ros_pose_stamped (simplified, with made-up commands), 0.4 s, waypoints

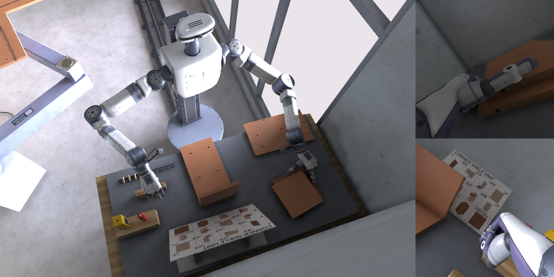R 603 -428 131, 40 9 -91, 92 -1 40, 0, tips 21 44 80, 17 47 124, 7 44 74, -10 41 66, -23 39 60. L 810 272 8, 43 -9 -90, -89 -19 -41, 40, tips 123 -19 41, 22 -107 123, 6 -40 64, -10 -37 58, -22 -38 54. Base. Camera 981 -389 1412, -38 20 -90, 45 89 0
right_pose: {position: {x: 0.6025, y: -0.4281, z: 0.1314}, orientation: {x: 0.688, y: 0.696, z: 0.176, w: 0.110}}
right_gripper: {position: 0.0000}
right_thumb: {thumb_x: 0.0212, thumb_y: 0.0441, thumb_z: 0.0804}
right_index: {index_x: 0.0173, index_y: 0.0475, index_z: 0.1244}
right_middle: {middle_x: 0.0065, middle_y: 0.0440, middle_z: 0.0745}
right_ring: {ring_x: -0.0103, ring_y: 0.0406, ring_z: 0.0661}
right_little: {little_x: -0.0226, little_y: 0.0386, little_z: 0.0601}
left_pose: {position: {x: 0.8104, y: 0.2717, z: 0.0084}, orientation: {x: -0.746, y: 0.627, z: -0.198, w: 0.108}}
left_gripper: {position: 0.0399}
left_thumb: {thumb_x: 0.1233, thumb_y: -0.0190, thumb_z: 0.0412}
left_index: {index_x: 0.0224, index_y: -0.1075, index_z: 0.1235}
left_middle: {middle_x: 0.0059, middle_y: -0.0404, middle_z: 0.0642}
left_ring: {ring_x: -0.0097, ring_y: -0.0374, ring_z: 0.0583}
left_little: {little_x: -0.0217, little_y: -0.0378, little_z: 0.0545}
base: {forward: 0.0000, left: 0.0000, turn_left: 0.000}

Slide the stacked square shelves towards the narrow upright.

right_pose: {position: {x: 0.6027, y: -0.4288, z: 0.1312}, orientation: {x: 0.688, y: 0.696, z: 0.177, w: 0.110}}
right_thumb: {thumb_x: 0.0214, thumb_y: 0.0442, thumb_z: 0.0808}
right_index: {index_x: 0.0175, index_y: 0.0475, index_z: 0.1245}
right_middle: {middle_x: 0.0065, middle_y: 0.0440, middle_z: 0.0744}
right_ring: {ring_x: -0.0100, ring_y: 0.0404, ring_z: 0.0668}
right_little: {little_x: -0.0225, little_y: 0.0382, little_z: 0.0607}
left_pose: {position: {x: 0.7984, y: 0.1974, z: 0.0077}, orientation: {x: -0.743, y: 0.631, z: -0.196, w: 0.107}}
left_gripper: {position: 0.0363}
left_thumb: {thumb_x: 0.1234, thumb_y: -0.0188, thumb_z: 0.0412}
left_index: {index_x: 0.0225, index_y: -0.1039, index_z: 0.1253}
left_middle: {middle_x: 0.0055, middle_y: -0.0401, middle_z: 0.0648}
left_ring: {ring_x: -0.0098, ring_y: -0.0375, ring_z: 0.0582}
left_little: {little_x: -0.0214, little_y: -0.0377, little_z: 0.0545}
base: {forward: -0.0001, left: 0.0000, turn_left: 0.000}
